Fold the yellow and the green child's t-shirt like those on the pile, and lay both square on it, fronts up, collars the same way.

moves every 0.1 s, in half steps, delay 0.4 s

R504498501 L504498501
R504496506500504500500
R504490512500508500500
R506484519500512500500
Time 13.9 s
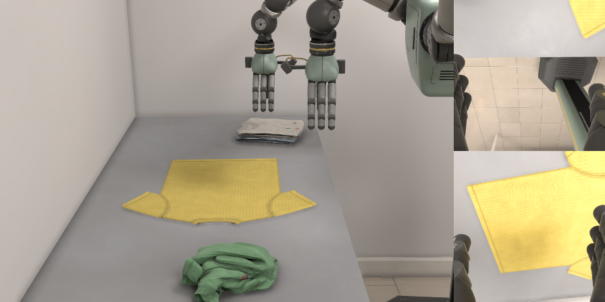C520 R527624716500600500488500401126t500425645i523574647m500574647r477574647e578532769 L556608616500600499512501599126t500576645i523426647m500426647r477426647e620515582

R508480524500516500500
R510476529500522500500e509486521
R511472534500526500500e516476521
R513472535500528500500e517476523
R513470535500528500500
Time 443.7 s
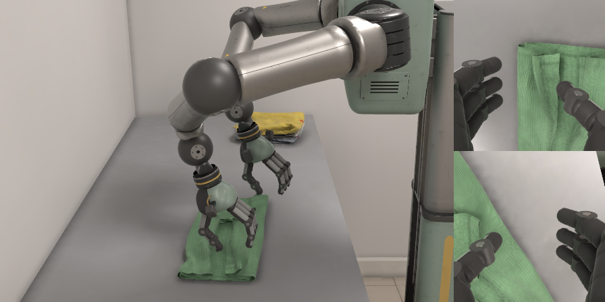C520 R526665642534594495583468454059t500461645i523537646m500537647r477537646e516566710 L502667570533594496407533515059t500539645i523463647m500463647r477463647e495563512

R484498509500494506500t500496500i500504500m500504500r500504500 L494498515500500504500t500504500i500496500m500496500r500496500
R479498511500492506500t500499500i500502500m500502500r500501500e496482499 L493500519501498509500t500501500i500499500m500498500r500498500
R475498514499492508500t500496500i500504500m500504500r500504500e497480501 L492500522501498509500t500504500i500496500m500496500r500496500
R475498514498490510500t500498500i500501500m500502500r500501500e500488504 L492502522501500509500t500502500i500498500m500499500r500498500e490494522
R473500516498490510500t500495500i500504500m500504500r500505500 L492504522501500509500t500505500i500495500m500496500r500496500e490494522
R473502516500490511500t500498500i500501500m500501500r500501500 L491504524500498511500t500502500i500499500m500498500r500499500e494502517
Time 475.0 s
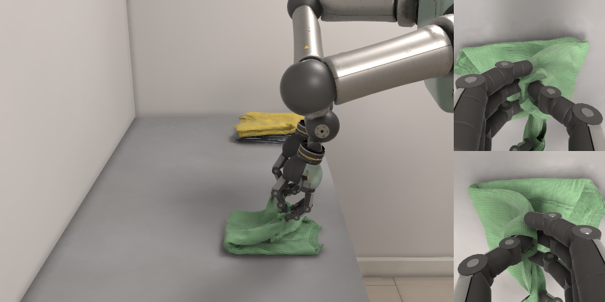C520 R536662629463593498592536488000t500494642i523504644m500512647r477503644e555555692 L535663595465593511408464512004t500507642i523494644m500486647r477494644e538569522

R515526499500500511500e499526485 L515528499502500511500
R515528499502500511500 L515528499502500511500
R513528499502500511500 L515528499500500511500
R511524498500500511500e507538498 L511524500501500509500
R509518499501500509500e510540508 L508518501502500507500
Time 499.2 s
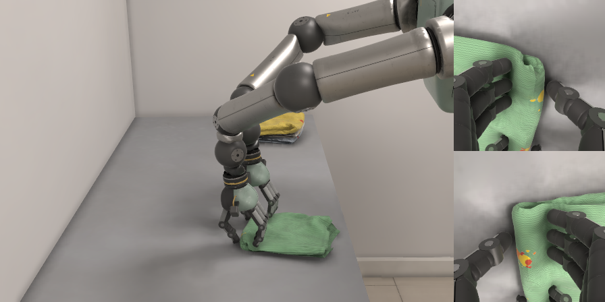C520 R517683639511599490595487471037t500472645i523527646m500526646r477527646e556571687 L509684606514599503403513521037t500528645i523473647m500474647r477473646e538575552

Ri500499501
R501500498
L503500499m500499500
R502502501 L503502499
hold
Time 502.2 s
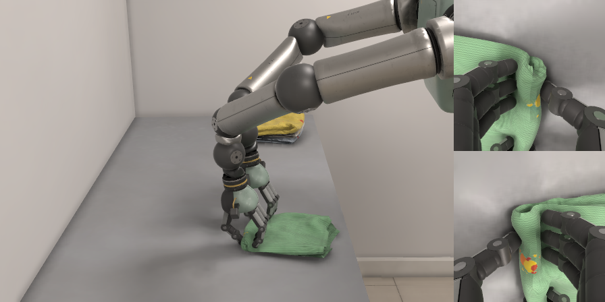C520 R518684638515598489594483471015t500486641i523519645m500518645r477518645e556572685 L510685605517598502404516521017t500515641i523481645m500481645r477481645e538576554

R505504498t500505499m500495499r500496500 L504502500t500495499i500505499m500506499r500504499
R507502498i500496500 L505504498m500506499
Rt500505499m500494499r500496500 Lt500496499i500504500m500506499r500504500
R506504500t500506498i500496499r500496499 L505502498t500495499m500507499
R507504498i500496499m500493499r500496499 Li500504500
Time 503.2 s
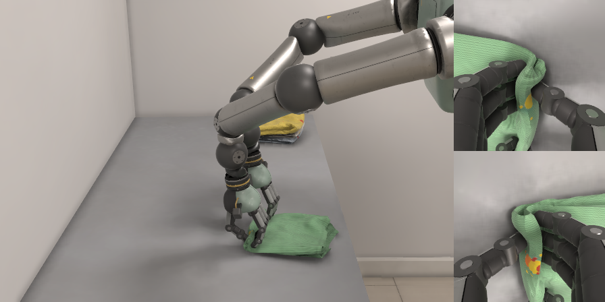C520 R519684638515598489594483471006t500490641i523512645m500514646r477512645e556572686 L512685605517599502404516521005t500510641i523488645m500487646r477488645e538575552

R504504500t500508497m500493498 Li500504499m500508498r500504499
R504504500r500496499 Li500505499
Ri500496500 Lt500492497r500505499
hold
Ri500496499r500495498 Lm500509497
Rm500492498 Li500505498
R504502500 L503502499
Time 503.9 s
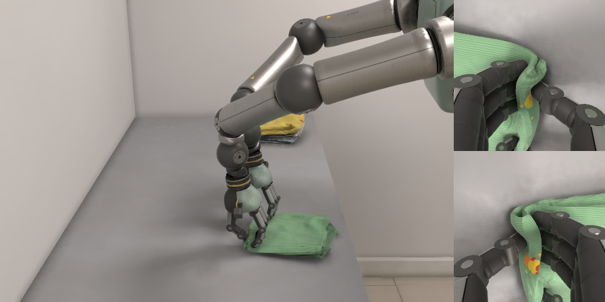C520 R520684638515598489594483471006t500490642i523511645m500514646r477511645e556572687 L512685605517599502404516521005t500510642i523490646m500487646r477490645e538575552

R506496500t500509497 L505496498
R507490498501500503500 L505488498501500503500
R507484498500500504500i500496499m500492497 L505482498
R509476499500500504500 L508476496500500504500
R507472498500500504500t500509496m500491497r500495499 L510472497500500504500t500491496
R508468496500498504500 L509468499502502505500
R510466497502500505500 L507466498502500505500
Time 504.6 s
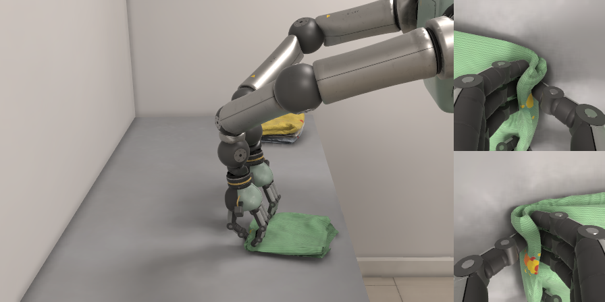C520 R520682638513599489594484471006t500490642i523510645m500513647r477511645e557571689 L513683605516599503403515521005t500510642i523491645m500487647r477490645e537574550

R510462497502500505500i500496499r500494498 L508464496500500504500
R510458497502500505500 L510458495500500504500
R511456500502498507500 L511454498502500507500
R511456498502498507500t500510496 L511456498502500507500
R511456498502500507500 L510456495502502507500
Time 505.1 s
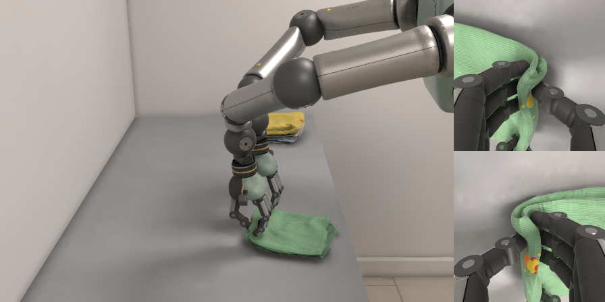C520 R522674637509599491595489471006t500490643i523510645m500513647r477510646e557566694 L514674604511599504403510522005t500510642i523491645m500487647r477490645e536569543

R511456498502500507500 L511456498502502507500
R511456500502500505500i500496498m500490497 L510456497502500507500
R509456499502500505500 L511456500502500505500
R509458499502498507500 L509456499500500504500
R509456499502498507500 L509456499500500506500e498468495
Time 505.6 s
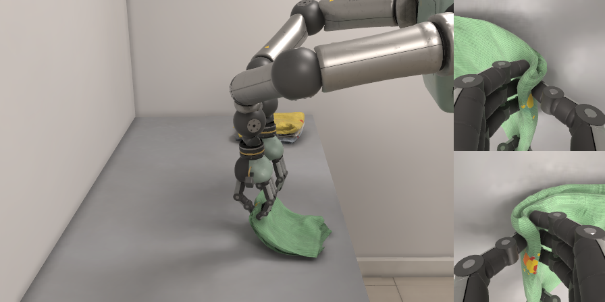C520 R524662637502600492596496472006t500490643i523509645m500514647r477510646e559559699 L517662604505600506403503523005t500510642i523491645m500487647r477490645e535563535

R508456501502500505500e500472504 L509456499502500507500e499454491
R508456501502500505500e500468504 L508456501502500507500e500454496
R508456501502500507500 L506454500502500507500
R506456502502500507500 L506456500502500507500
R505456504502498507500e505460504 L504456501502500507500
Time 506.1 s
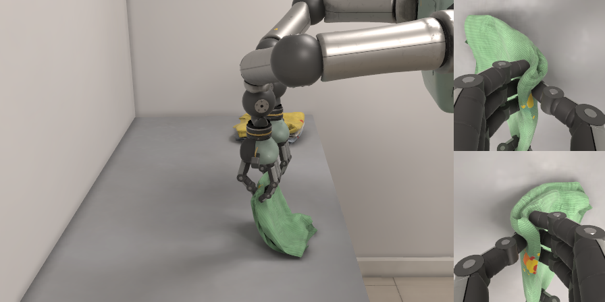C520 R526650637496600494596502472005t500490643i523509645m500513647r477510646e560552702 L518651604499600507403497523005t500510642i523491645m500487647r477490645e534554532

R503454503502498507500e504450500 L505456504502500507500e503456499
R500454504502496507500e506458502 L505454504502498507500e504450506
R498456506502494507500 L504454506500496506500e503460503
R495458509502492505500i500496499 L504456506500494504500e503472503
R492456510502492505500 L502456507502492507500e505460508
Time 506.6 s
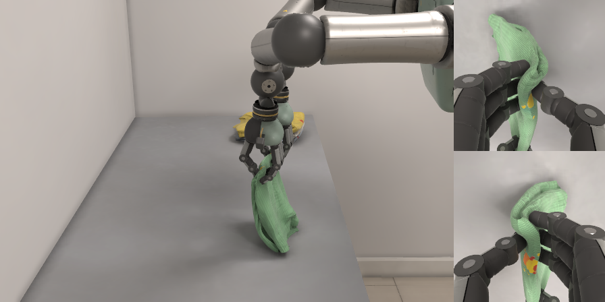C520 R527638638490599496596509473005t500490643i523509645m500513647r477510646e562542704 L519639605492599509403490522005t500510642i523491645m500487647r477490645e535544530

R490458509502490507500e513460505 L499456508502490507500e506452513
R487460512502488507500e516454504 L500458511500488506500e505456515
R482458515502486507500e514464507 L498460512500488506500e508458520
R480460514502486507500 L495462513500488506500e509458521
R475466516501486509500 L492464516502486507500e508468520
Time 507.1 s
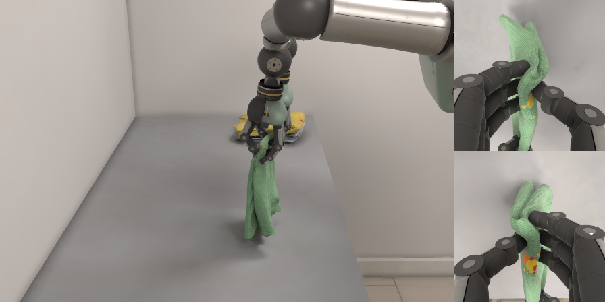C520 R524627640484599496597515481005t500490643i523508645m500513647r477510646e565533706 L519627607485598509403484516005t500510643i523491645m500487646r477490645e536533531

R472468517499484508500 L489466517502486507500e506474524
R470470519500484506500 L487468519500486506500r500504498e509468533
R467472520502484507500r500495498 L484472520500484506500e511468538
R467476520499486508500 L483476522499486508500e508478537
R464480521499486508500 L481478523499486508500
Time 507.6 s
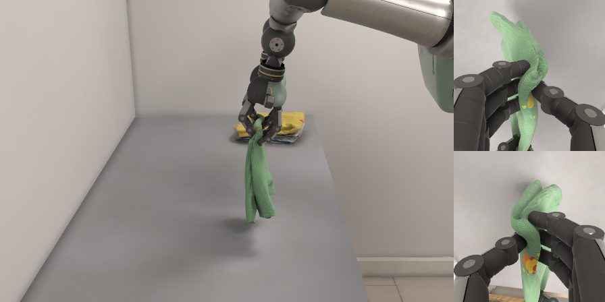C520 R518617644477597495597522495005t500490643i523508645m500513647r477509646e569526709 L517617611478597508403477503005t500510643i523492645m500487646r477490645e539522537

R462482522499486508500 L478482524499488508500r500504499
R462486522499486508500r500495498 L475486523500490506500e511484540
R463488520499488508500 L475488523500490506500e514478542
R467490520500492506500t500511495 L475490521499490508500e509490540
R470492517500494506500 L478494518500492506500e503502533
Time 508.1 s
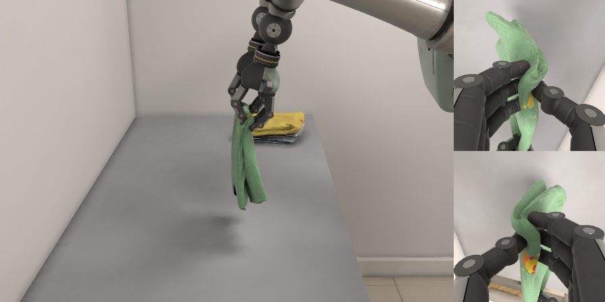C520 R507611651472596491595529508005t500490643i523508645m500513647r477509645e573525713 L511611617470595503405471491005t500510643i523492645m500487646r477491645e541516547

R474496514500494506500 L479496516500496506500
R476496512500496506500m500490496 L481496512500498506500
R481496510 L484498509500498504500
R484498509499498504500 L486498508
R487498506500498504500 L489498507499500504500
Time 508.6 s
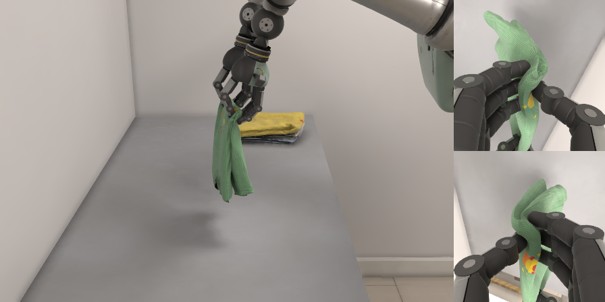C520 R498609657467594488593534516005t500491643i523508645m500513647r477509645e574526715 L503609624465594500408465484005t500510643i523492645m500487646r477491645e543513557

R492498504 L493498506
R498498499
hold
R503498497 L501498496
L501498496
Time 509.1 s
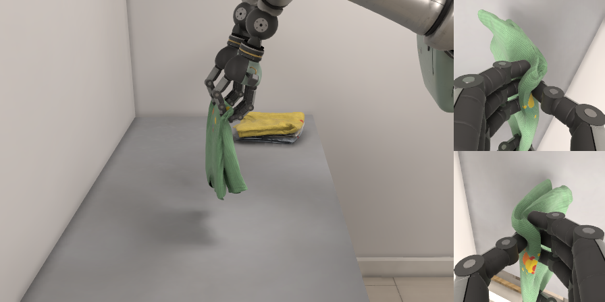C520 R493609660465593487591537517005t500491643i523508645m500513647r477509645e574526716 L499609627462593499409462484005t500510643i523492645m500487646r477491645e544514561

hold
hold
R501496496 L503496497
R502496494
hold
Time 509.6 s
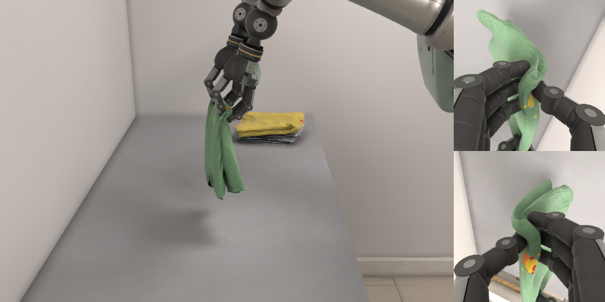C520 R493609660464593487591537517005t500491643i523508645m500513647r477509645e574527716 L499609626462593499409462484005t500510643i523492645m500487646r477491645e544515561

R503498497
hold
hold
hold
hold
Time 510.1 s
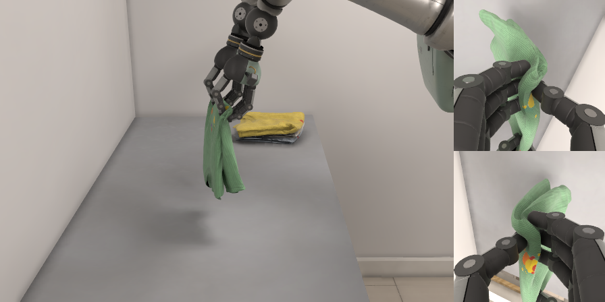C520 R493608659464593487591537517005t500491643i523508645m500513647r477509645e574526715 L499608626462593499409462484005t500510643i523492645m500487646r477491645e544514561

B500499499
B502495497
L503498497 B504487494
B506479490
B508472486
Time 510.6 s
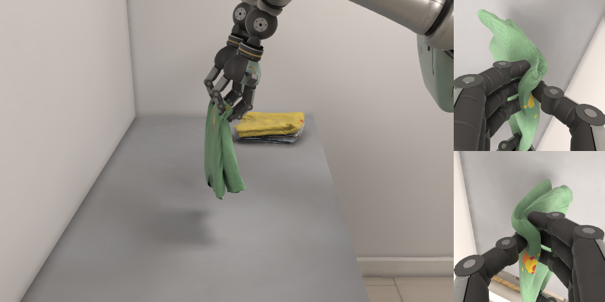C520 R493609659464593487591537517005t500491643i523508645m500513647r477509645e574527716 L499608627462593499409462484005t500510643i523492645m500487646r477491645e544514561

B510466482
B511459479
L504498501500498500500 B513454476
B514449474
B515445472
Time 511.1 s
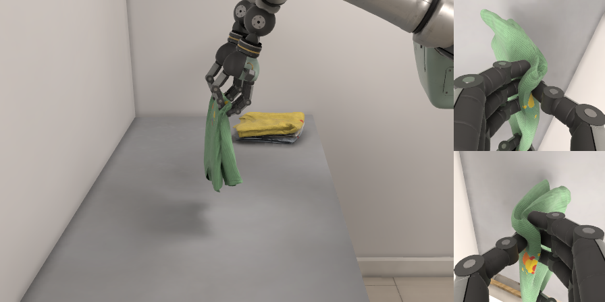C520 R494609678464593489592537513005t500491643i523508645m500513647r477509645e578527731 L498608645462593501408463488005t500510643i523492645m500487646r477491645e540515578

B516440469
B517439468
B518436466
B517436467
B517435467
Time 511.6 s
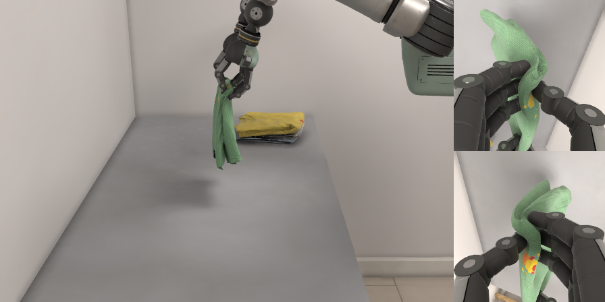C520 R499609723463593493593537504005t500491643i523508645m500513647r477509645e588526767 L501608690463593505407463496005t500510643i523492645m500487646r477491645e535514618

B517436467
B517437467
B517440469
B516444471
R500498494500500500500 B514449473
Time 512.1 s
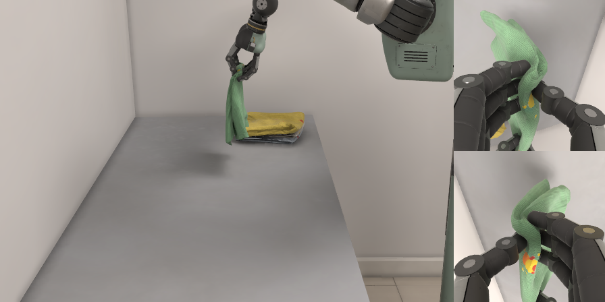C520 R513609778462593498592537492005t500491643i523508645m500513647r477509645e607526810 L510608744463593509408463508005t500510643i523492645m500487646r477491645e535514669

B513453476
B512458479
B510464481
B508472485
B506479489
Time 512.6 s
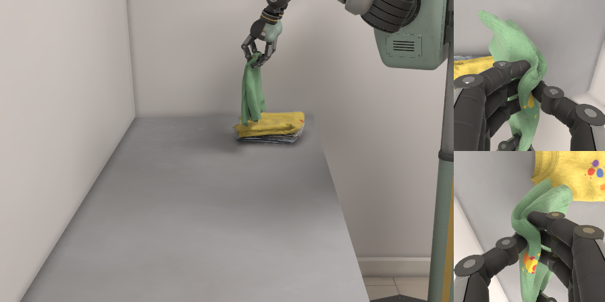C520 R529609822462593501591537482005t500491643i523507645m500513647r477509645e626526843 L523609789465593513409463518005t500510643i523492645m500487646r477491645e540514711

B504486493
B502493497
hold
hold
hold
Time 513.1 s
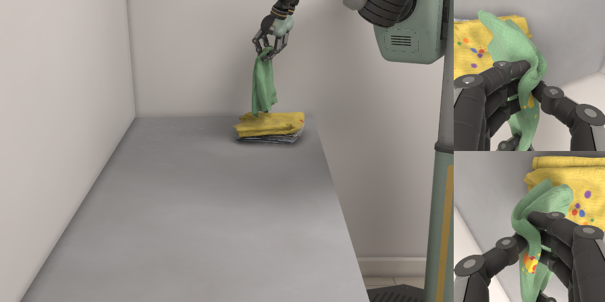C520 R539609843462593503590537477005t500491643i523507645m500513647r477509645e637526859 L531608810465593515410463523005t500510643i523492645m500487646r477491645e544514731

hold
hold
hold
hold
hold
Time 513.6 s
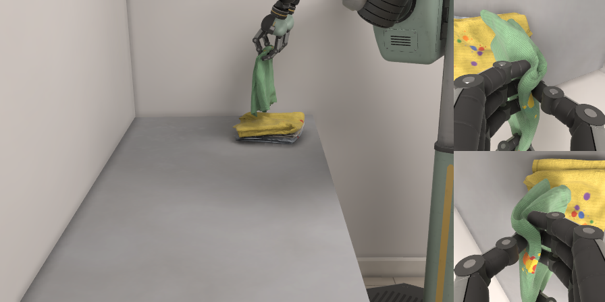C520 R539608843462593504590537477005t500491643i523507645m500513647r477509645e637527859 L531608810465593515410463523005t500510643i523492645m500487646r477491645e544514732

hold
L501498496
hold
hold
hold
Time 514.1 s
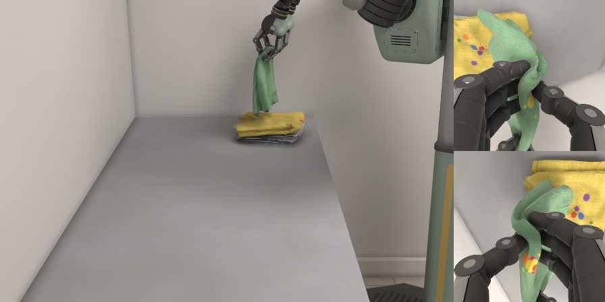C520 R540609843462593503590537477005t500491643i523507645m500513647r477509645e637527860 L531608810465593515410463523005t500510643i523492645m500487646r477491645e544514732

hold
hold
hold
R494498500 L492496499
R484496503501500503500 L482496502501500503500
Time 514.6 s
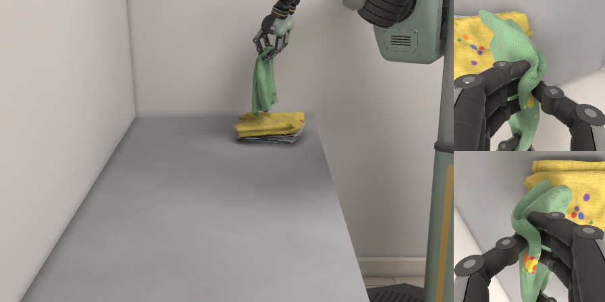C520 R540609843462593503590537477005t500491643i523507645m500513647r477509645e637527860 L531608811465593515410463523005t500510643i523492645m500487646r477491645e544515732

R473494503 L473496503
R466494505501500503500 L468496505501500503500
R461494507500500504500 L462494505500500504500
R459494508502500505500 L459494506502500505500
R459494508502500505500 L459494508502500505500
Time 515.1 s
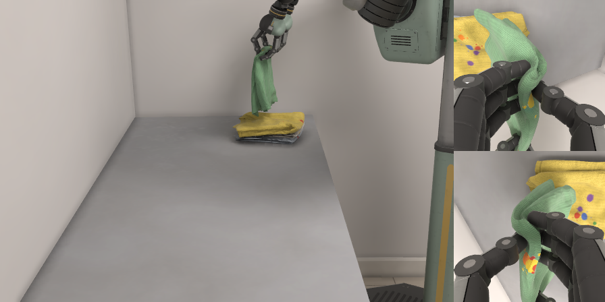C520 R536608844461592504590538477005t500491643i523507645m500513647r477509645e635527859 L528608812464592515411462523005t500510643i523492645m500487646r477491645e544515732

R459496506500500504500 L459496508502500505500
R459496508500500504500 L459498506500500504500
R457496507502500505500 L459498506500500504500
R457498507502500505500 L459500508502500505500
R459500506502500505500 L459500506502500505500
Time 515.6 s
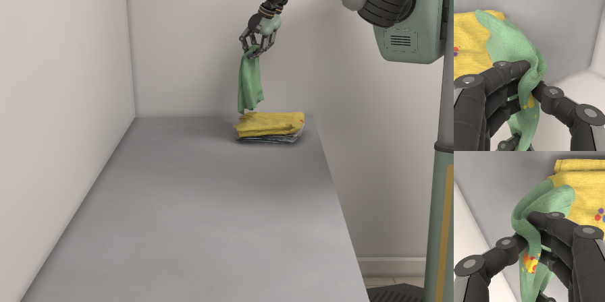C520 R525608847458591504588542478005t500491643i523507645m500513647r477509645e628528855 L516607815461591516412458522005t500510643i523492645m500487646r477491645e543517733

R459502506502500505500 L457502505502500505500
R459504508500500506500 L459506506502500505500
R459508506500500506500 L461510507
R464514506502500505500 L463514508500500504500
R471520504 L471520504502500505500
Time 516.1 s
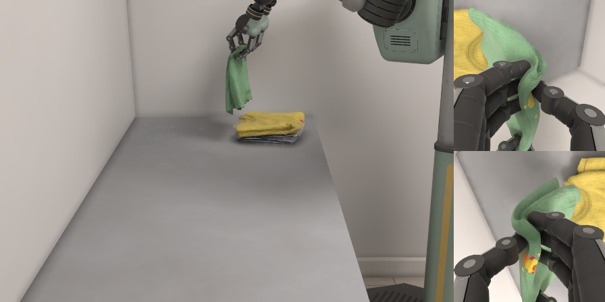C520 R513608850455589505587545479005t500491643i523507645m500513647r477509645e619530851 L504608817457589517414454522005t500510643i523492645m500487646r477491645e543520735

R480526501500500504500 L480526501502500505500
R492524499500500504500 L491522497
R503518499 L503520497501500503500
R508514496501500503500 L508514496e505506508
R510512495 L510512495e505506508
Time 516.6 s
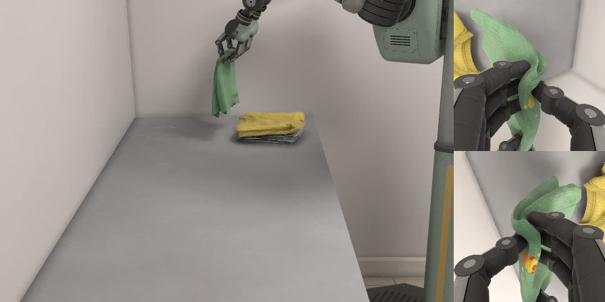C520 R503613852451587506585549479005t500491643i523507645m500513647r477509645e613535847 L495613820454587518416451521005t500510643i523492645m500487646r477491645e543526738

R515514495 L513512494501500503500
R517516494499500502500e506504507 L515518493
R520520492501500503500e511506511 L520520492e493522502
R524520492501500503500 L522522491499500502500e490528498
R529524492 L528524489501500503500e492522499
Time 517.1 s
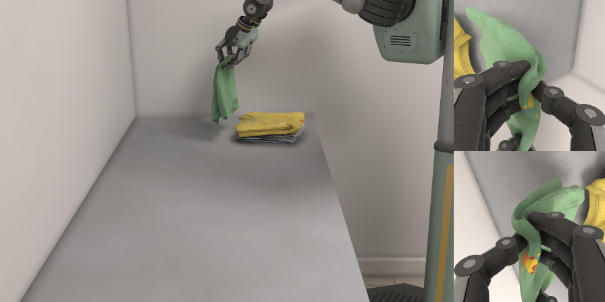C520 R504618852450586506584550479005t500491643i523507645m500513647r477509645e614538849 L496618820452586518416449521005t500510643i523492645m500487646r477491645e543527738

R531526490501500503500 L531524490501500503500e497518503
R534528489500500504500 L534526489501500503500e500516506
R534526489 L536528490501500503500
R536526490501500503500 L536528488500500504500
R536526488501500503500 L535526487
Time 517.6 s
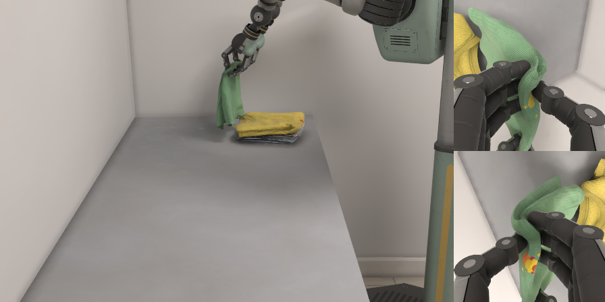C520 R511625850448585507583552480005t500491643i523507645m500513647r477509645e620540853 L503625818451585519417448521005t500510643i523492645m500487646r477491645e541531737

R536526488499500502500 L535526487501500503500
R535524487499500504500 L536526490501500503500
R536524490500500504500 L536526488
R538526491 L536526488501500503500
R536526488501500503500 L536526488
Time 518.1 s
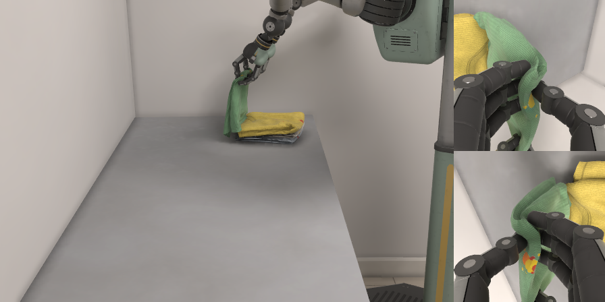C520 R520633848446584507582554480005t500491643i523507645m500513647r477509645e628544859 L512633816448583519419445520005t500510643i523492645m500487646r477491645e541534738

R536524488501500503500 L535524487500498504500
R536524488501500503500 L536524488
R536524488501500503500 L538524489501500503500
R536524488500500504500 L536524488
R536524488e519508507 L536524488501500503500
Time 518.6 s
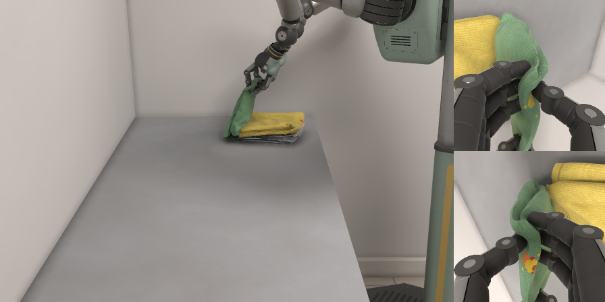C520 R530640846443582508580557480005t500491643i523507645m500513647r477509645e636548863 L522640813446582520420443520005t500510643i523492645m500487646r477491645e543538741

R538524489501500503500e520510510 L536526488500500504500
R536520488e524516511 L536524488
R538524489499500502500e524520505 L536522490501500503500
R536522490500500504500e525516507 L538524489501500503500
R536524488e523516507 L538524489
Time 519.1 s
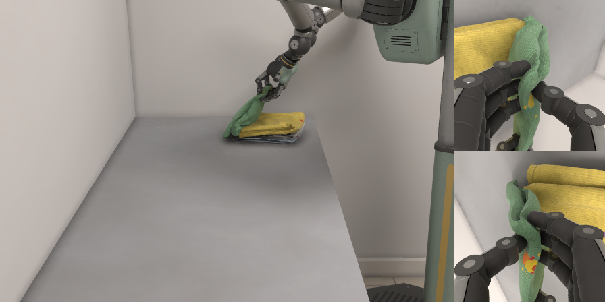C520 R540647843441580508578559481005t500491643i523507645m500513647r477509645e643551865 L532648811444580520422441519005t500510643i523492645m500487646r477491645e546543745

R538522489501500503500e522516504 L536524488501500503500
R538522489501500503500e524516505 L536524488500500504500
R536522488500500504500 L536522488
R536522488 L540522489501500503500
R538524489499500502500e531526503 L538524489
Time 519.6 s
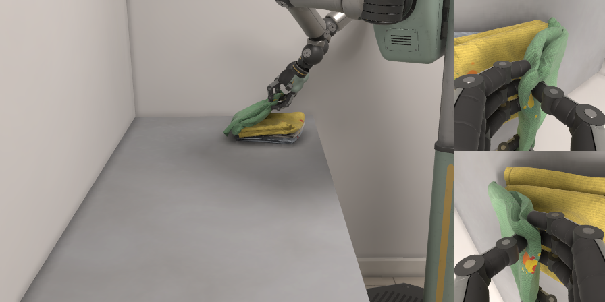C520 R550654841439579509577561481005t500491643i523507645m500513647r477509645e650555867 L542654808442579521423439519005t500510643i523492645m500487646r477491645e550549750

R536522490500500504500e537530503 L537524486501500503500
R536520488e534530500 L534520489500500504500
R532518488501500503500e525520501 L534520489
R529516492501500503500 L529516490501500503500
R525514490 L525514490
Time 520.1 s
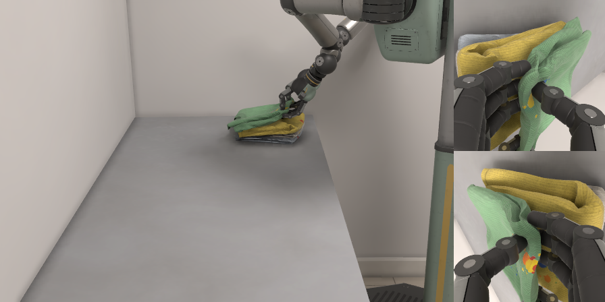C520 R560661839437577509575563481005t500491643i523507645m500513647r477509645e659561868 L551661806440577522425437519005t500510643i523492645m500487646r477491645e556555754

R522510493501500503500e522518498 L522512493
R519510494e522518498 L517510494499498502500e508526501
R515508495e518514498 L515508493e503526499
R508502495 L508504495502500501500e501514498
Le500502500
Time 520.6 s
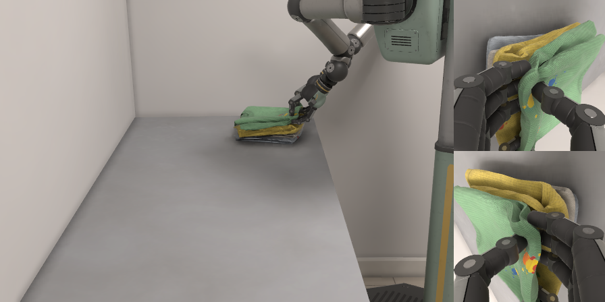C520 R567666837436576510574565482005t500491643i523507645m500513647r477509645e665566868 L559666804439576522426435519005t500510643i523492645m500487646r477491645e562561757

hold
hold
R501498498
hold
hold
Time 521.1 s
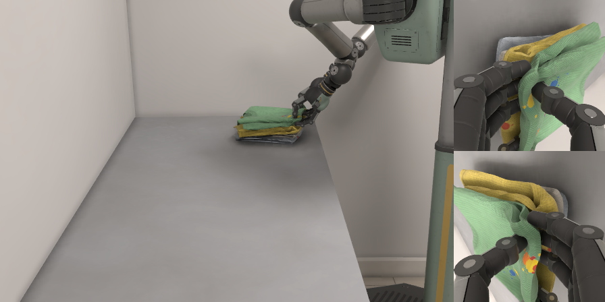C520 R569667836435576510574565482005t500491643i523507645m500513647r477509645e668568868 L561667803438575522427434518005t500510643i523492645m500487646r477491645e562564757

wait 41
L503496497
R503496497499500497500t500507497i500499499m500492497r500498499 L503496497499500497500t500494498i500501500m500507498r500501500
R503494497t500500501i500503501m500497499r500502501 L503496497t500501500i500496501m500502499r500497500
Rt500492502i500509502m500503500r500507502 L503496497499500497500t500507502i500492502m500497500r500493501
R503496499499500497500t500494502i500506502m500500499r500504501 L503494497t500506502i500494502m500498500r500495501
R503496499t500491501i500507501m500503499r500506500 L503494497499500497500t500509502i500493501m500495500r500493501
R503496497501500498500t500496501i500502500m500500499r500502500 Lt500505501i500497500m500498500r500497501
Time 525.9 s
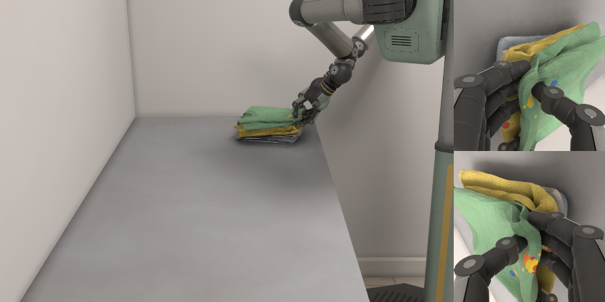C520 R569667836436576509574565482005t500490643i523508645m500513647r477509645e668567868 L561667804439576521426435518006t500510643i523492645m500487647r477491645e562564757

R503496497501500498500t500496500i500504500m500504500r500504500 L501496496501500498500t500505500i500495500m500496500r500495500
R503494499499500497500t500499500i500501500m500502501r500501500 L503496497501500498500t500501500i500498500m500499500r500499500
Rt500496500i500504500m500505501r500504500 L503496499499500497500t500504500i500496500m500496500r500496500
R503496497501500498500t500493500i500507500m500507500r500507500 L503496499499500497500t500507500i500493500m500493500r500493500
R506496496500500496500t500493500i500508500m500507500r500508500 L506494496500500496500i500494500m500494500
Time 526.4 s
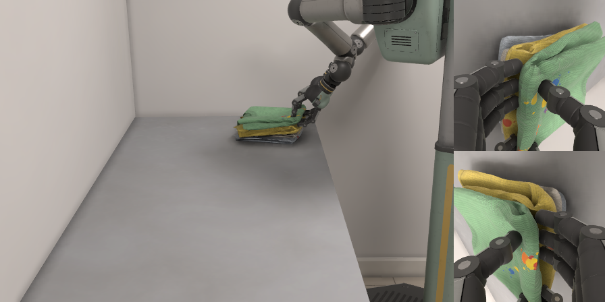C520 R570666836437577509575563482016t500482645i523516647m500515646r477516647e668567868 L562666803440578521425437519019t500519645i523483647m500483647r477483647e561563756

R510494495500500496500i500505500 L511494493500500496500t500504500
R515492495500500494500 L515494493500500494500
R519492494499500491500r500501500 L517492494498500493500
R517492494497500490500 L517492494498500493500
R517494494498500493500 L517492494499500491500
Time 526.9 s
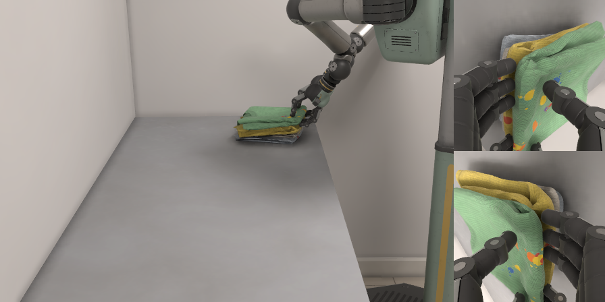C520 R571666836440579508577561481031t500475645i523524647m500524647r477524647e668565868 L563665803443580520423440519032t500526645i523476647m500476647r477476647e560562756

R518494492498500493500 L517494494497500490500
R520492492499500491500 L519492494496500492500
R515492493499500491500 L517492494498500493500
R512494496498500493500t500499500i500501500m500501500 L513494494500500494500t500501500i500499500m500499500r500499500
R508490496t500498500r500501500 L507490494500500496500
